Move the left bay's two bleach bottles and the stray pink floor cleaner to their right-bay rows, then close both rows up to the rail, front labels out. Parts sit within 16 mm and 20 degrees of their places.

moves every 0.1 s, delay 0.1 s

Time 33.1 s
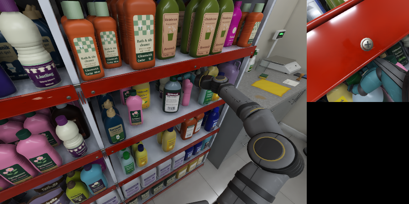C537 R527575403402518512512500599031t511516604i519559605m504561605e572574292 E491537

R509495498500506500500
R512494498500508500500
R514495497500510500500
R516496497501512500500
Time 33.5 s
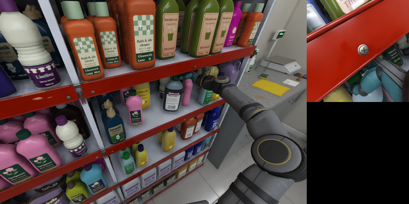C537 R530574403404517521521500598031t510516604i519559605m504562605e573572288 E491537

R516497497501512500500
R515498497501511500500
R512498498500509500500t507533488
R510499498500507500500
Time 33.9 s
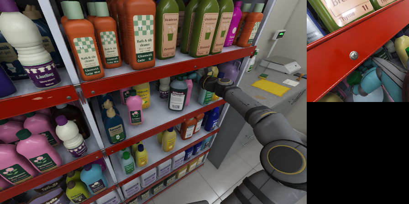C537 R536574403408517535535500594031t510516604i519559605m504562605e573570283 E491537

R507499499500505500500
R505499499501504500500
R503501499
R502504499e501501499
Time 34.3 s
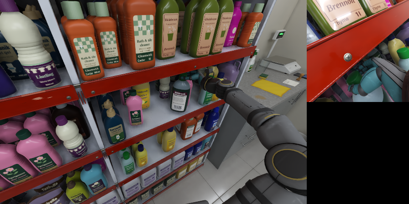C537 R538575403410517541541500591031t511516604i519559605m504561605e573569281 E491537

R500505499
R499504499500500500500
hold
hold
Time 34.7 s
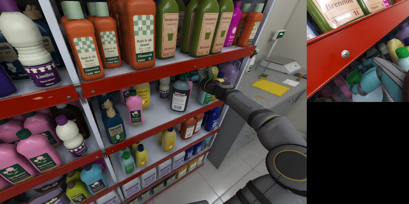C537 R539576403411517541542499591031t513516605i520559605m505562605e574569281 E491537

hold
R500496500
R500492500499500500500
R499492502498500500500
R498494503497500501500
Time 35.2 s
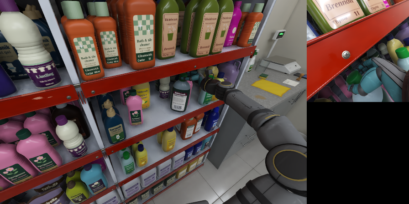C537 R538575402410517541542500591031t511516604i519559605m504562605e572568281 E491537

R498496504496501501500
R498498504495501500500
R499499502
R500501500499500500500
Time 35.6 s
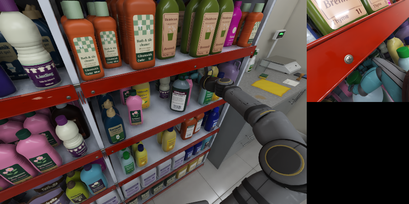C537 R538574404411519541542505591031t511516604i519559605m504562605e568566282 E491537

R501502499
R501502499
hold
hold
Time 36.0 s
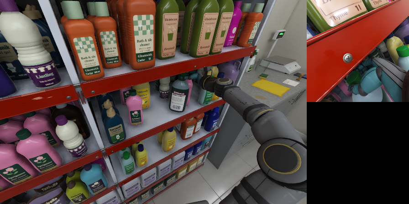C537 R538575404411519541542505591031t512516604i519559605m505562605e569567283 E491537

hold
R501497500
R501493499
R502493498
R502494495t508533488m500482493
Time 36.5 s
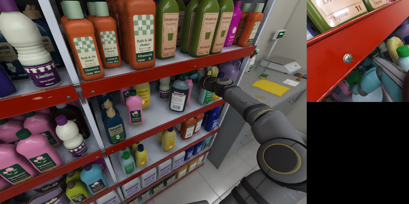C537 R538575404411520541542505591031t511516604i519559605m504562605e568566282 E491537

R503496494
R503497494
R502499496
R501500498
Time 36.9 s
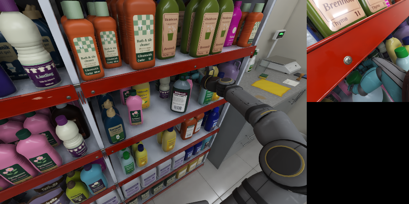C537 R539574402411519541542505590031t513516604i519559605m505561605e569566281 E491537

R501502499
R500502500
R500501499
hold
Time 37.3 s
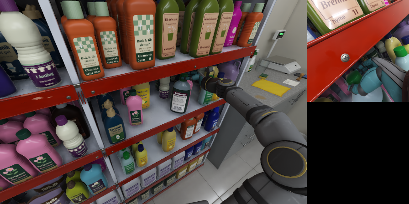C537 R539576402411519541542505591031t513516605i519559605m505561605e570566281 E491537

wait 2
R501497500
R501495500
R501494500
R500494501
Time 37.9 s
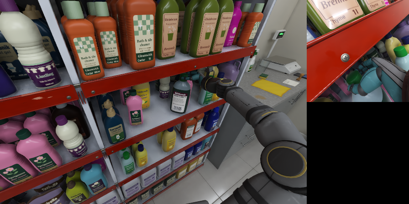C537 R539575402411519541542505591031t512516604i519559605m505561605e569566281 E491537

hold
hold
R501498499
R500500499
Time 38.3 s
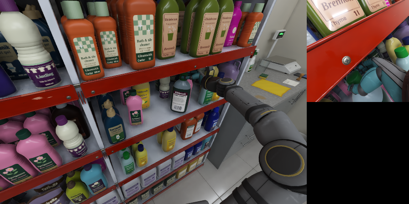C537 R539575403411519540542505591031t512516604i519559605m505561605e569566281 E491537

R500501499
R500501499
R501500499
hold
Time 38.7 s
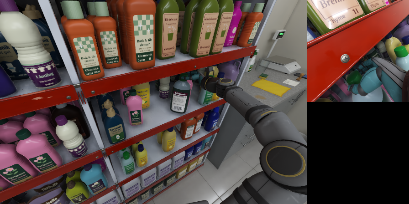C537 R539576403411519541542505590031t512516604i519559605m505561605e570567281 E491537

hold
R500496499
R500494499
R499493500
R498494501
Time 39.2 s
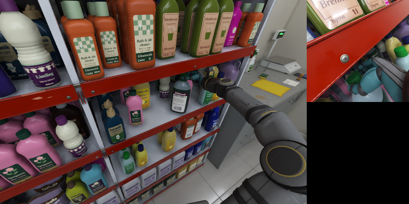C537 R539575403411519541542505591031t512516604i519559605m505561605e569566281 E491537

hold
hold
R500499499
R500501499
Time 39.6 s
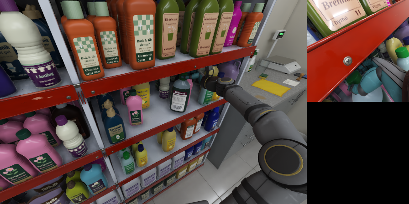C537 R539574403411519541542505591031t512516604i519559605m505561605e569566282 E491537

R500502499
R500502499
hold
hold
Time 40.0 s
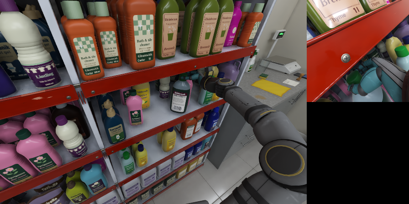C537 R539576403411519541542505591031t512516604i519559605m505561605e569567282 E491537

hold
R501500500t505526493i499488497m500487496
Rt502509499i500496499m500495499
Rt500499500i500501500m500501500
Rt500499500i500501500
Rt500499500i500502500m500502500
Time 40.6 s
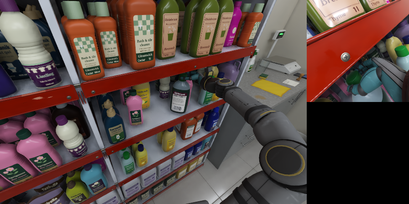C537 R539576404411519541542505591036t513513605i519561606m505563605e570567282 E491537

Rt500499500i500502500m500502500
Rt500495500i500506500m500505500
R500500500t500490499i500510500m500510500
Ri500511500m500510500
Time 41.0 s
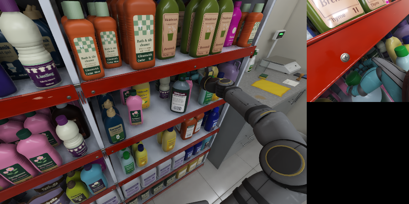C537 R539576404411519541542505590046t512509605i520567606m505568606e570567282 E491537

Rt500495500m500506500
hold
hold
R500500500
R503500498
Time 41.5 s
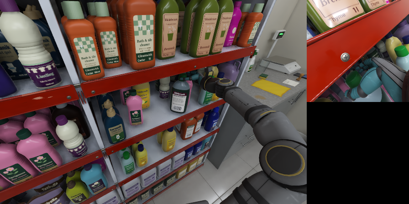C537 R539576403411519541542505591057t512504605i520574606m505574606e570567282 E491537

R508499496500501500500
R514499492501502501500
R519499487502503501500
R521498480503505502500
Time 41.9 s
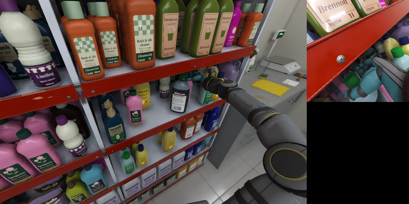C537 R543575401411518543544504590057t512504605i520574606m505574606e571567278 E491537

R520497472504507503500
R509496465505509504500
R496496459506510504500
R481495454506512505500
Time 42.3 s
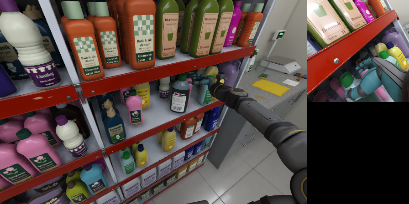C537 R547574389416511553554501584057t512504605i520574606m505574606e577569264 E491537

R471494452505512505500
R468493455505511505500
R470494462504509504500e521531483
R477496473503507503500e514522492
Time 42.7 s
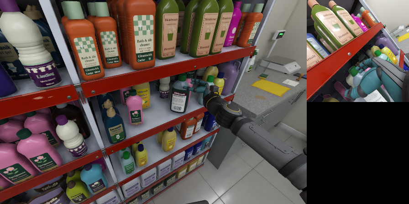C537 R537572373425503566566500575057t512504605i520574606m505574606e586581251 E491537

R485498483502504503500e507512496
R492499493e503505499
R497499498
R499500501500500500500
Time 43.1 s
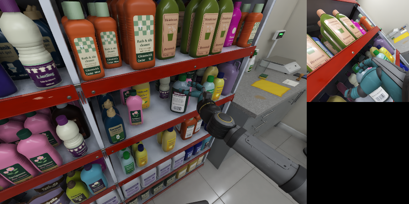C537 R533571368427500569569500573057t512504605i520574606m505574606e588584250 E491537

hold
hold
B501499501
B508494510
B520486524
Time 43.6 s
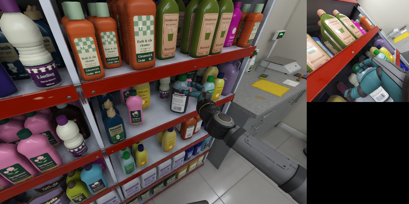C537 R533571368428500569569499572057t512504605i520574606m505574606e589584251 E491537

B530480536
B532478539
B526482531
B513490517
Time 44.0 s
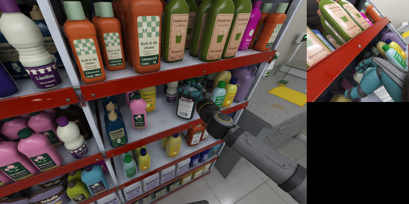C538 R533572368428500569569500572057t512504605i520574606m505574606e587584249 E491537

hold
hold
hold
hold
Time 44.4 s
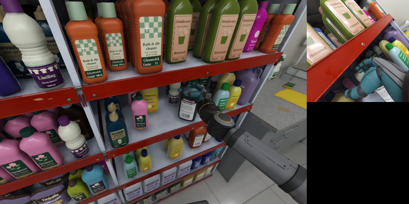C537 R533571368428500569569500572057t512504605i520574606m505574606e588584250 E491537

hold
hold
R496502504m500498500
R491504509501501501500t500504500i500496500m500495500
R481508519502502502500
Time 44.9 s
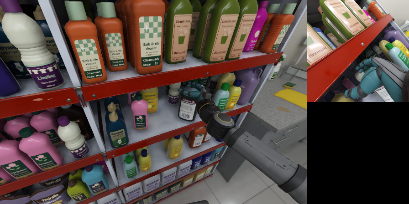C537 R533572369428500569569500572057t512504605i520574606m505573606e589585253 E491537

R473512527503503503500m500496500
R468515537504504503500t500503500i500497500e502505567
R466516544505504503500t500503500i500499500m500498500e494505573
R469516550504504503500t501514498i500494499m500493498e486505571
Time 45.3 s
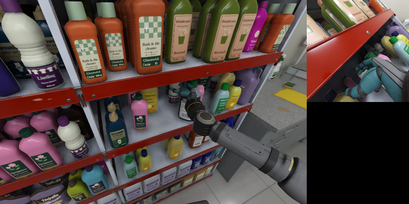C537 R523576379430494571572499570048t513508605i520569606m505569606e590587275 E491537

R473514552503503502500t500500499i501500500m500499500e480505564
R480509552502503501500t500499500i501500500m500501500
R485505552500502500500
R488501554498502499500
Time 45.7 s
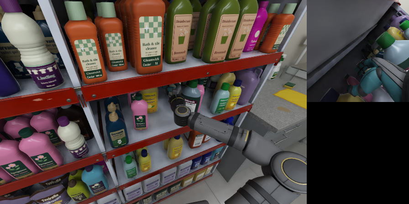C537 R514580398433490574574498567043t513511604i520568605m505567605e582588296 E491537

R490498558497501499500
R490497561496501498500
R491498561496500497500
R491499556497500497500
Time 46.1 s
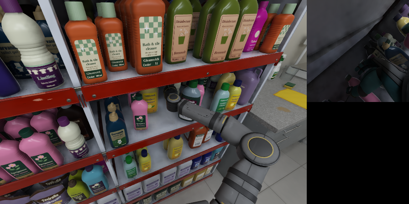C537 R509580420434494574575499567045t513511604i520568605m505568605e569588309 E491537

R493501550498500497500
R495501537498500498500
R498501524499499499500
R500500512
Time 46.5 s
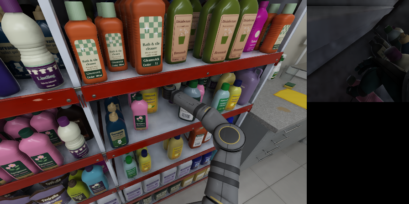C537 R506581437433498574574499567045t513511605i520568605m505568605e558591318 E491537

R501500504500500500500
R501500501
hold
hold
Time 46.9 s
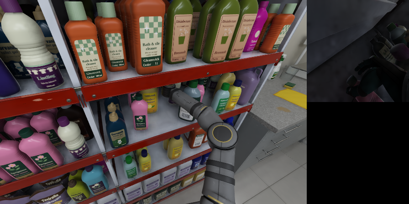C537 R506581439433499574574499567045t513511605i520568605m505568605e557592319 E491537

hold
hold
R501499499
hold
R501499499
hold
R501499500
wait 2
R499501504
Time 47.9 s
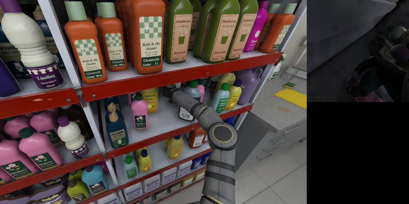C537 R506581438433499574574499567045t513511605i520568605m505568605e557591318 E491537

R498502510500500499500
R494505519500499498500
R491507525
R490508523500499499500
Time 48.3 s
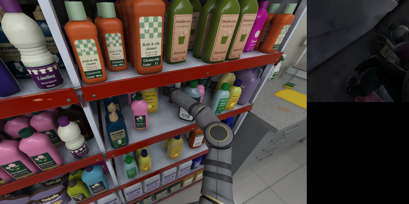C537 R505582443432500573573498568045t513511605i520568605m505568605e550594322 E491537

R492506516
R496503508501500499500
hold
hold
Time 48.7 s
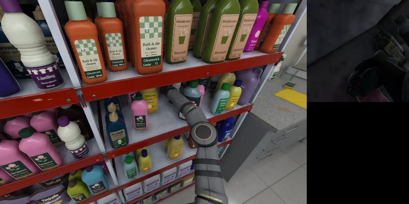C537 R502584449432500573573496568045t513511605i520568605m505568605e544597324 E491537

R500499500
hold
Rt500505500i500495500m500495500
hold
Rt500505500i500495500m500495500
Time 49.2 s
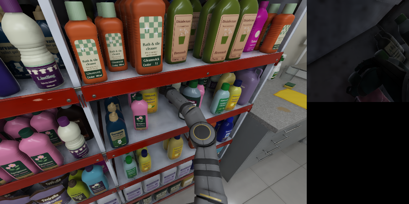C537 R502584449432500573573496568038t513514605i520565605m505564605e544597325 E491537

Rt500504500i500494500m500495500
Rt500504500i500494500m500495500
Rt500504500i500494500m500495500
Rt500504500i500494500m500495500
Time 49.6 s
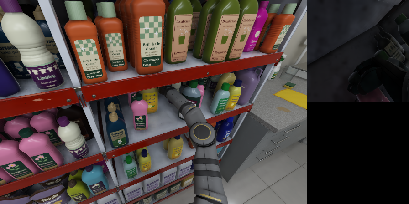C537 R502584449432500573573496568028t513517605i520558606m505559605e544597325 E491537

Rt500499500i500494500m500495500
Ri499499500m500495500
Rt500508499i499496499m500498499
Rt501517497i499495498m500497498
Rt502522494i499491497m500494496
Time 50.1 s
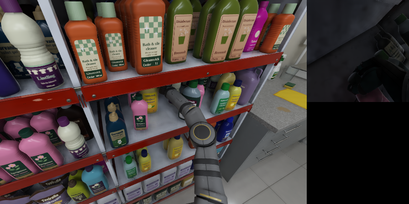C537 R502584449432500573573496568025t513518605i520556606m505556605e544597325 E491537

R501497499t502519495m500493497
R501493499t501518495i498489497m500491497
R501492499
R501493499t502518495
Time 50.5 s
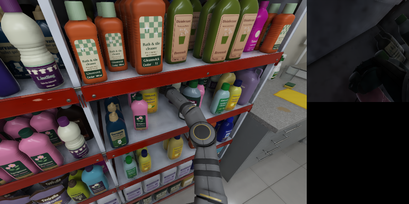C537 R502583449432500573573496568023t511520604i520555605m505556605e544597324 E491537

hold
hold
R500497499
hold
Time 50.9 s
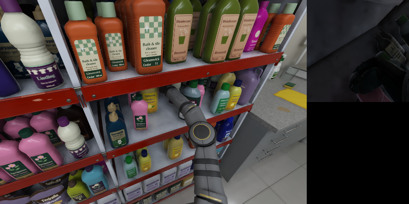C537 R502583449432500573573496568023t511520604i520555605m506556605e544597324 E491537

Rt505518495
hold
hold
R501498499
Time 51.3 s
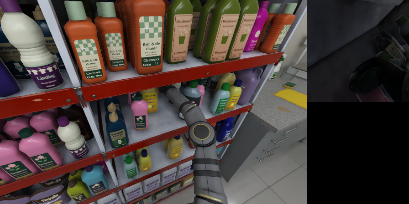C537 R502582449432500573573496568023t512520604i520555605m505556605e544597324 E491537

hold
hold
hold
hold
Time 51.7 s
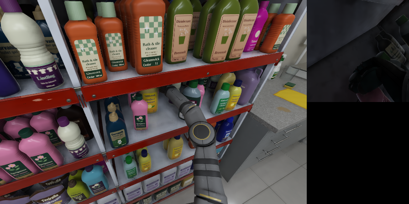C537 R502582449432500573573496568023t512520604i520555605m505555605e544597324 E491537

hold
hold
R502498496
R503497492
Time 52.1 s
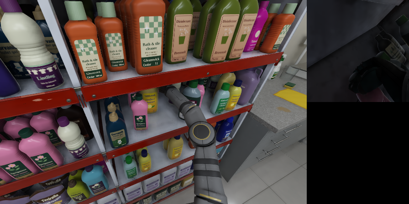C537 R502582448432500573573496568023t512520604i520555605m505555605e544596324 E491537

R505495484
R507494477
R510494467
R512495459500500500500
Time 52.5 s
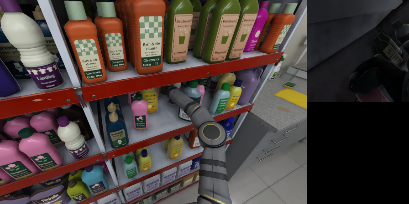C537 R504581441432500573573496568023t512520604i520555605m506556605e554592320 E491537

R514496451
R515497447500501500500
R515499447500500500500
R515501450
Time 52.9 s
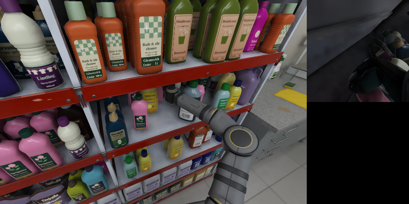C537 R510581423433500574574496567023t512520604i520555605m506555605e569586308 E491537

R515502455500498500500
R514502460500497500500t505519495m499491497
R511501463500496500500
R509501464499495500500e521501470
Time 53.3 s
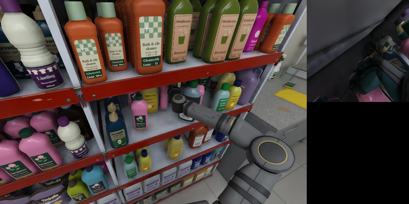C537 R514582407431500572572496569023t512520605i520555605m505555605e579584296 E491537

R507500467499495500500
R506499469500495500500
R506497469500494500500
R506497466500493500500
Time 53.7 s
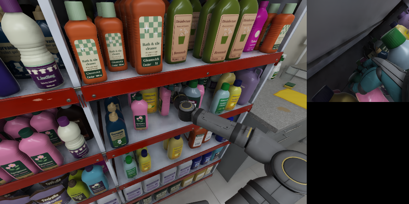C537 R517582395426500568567496574023t513520605i520555605m505555605e585584285 E491537

R509496464500491500500
R511495464500489500500
R514496469500488500500
R517497475500487501500
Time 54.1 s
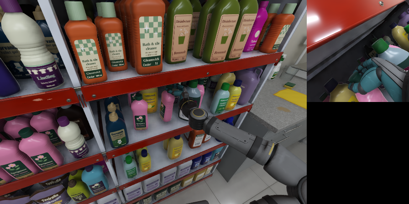C537 R520581381419501558558496581023t513520605i520555605m505555605e590586271 E491537

R518499483500488501500
R519501489500489500500
R516502495500491500500
R514502498500493500500
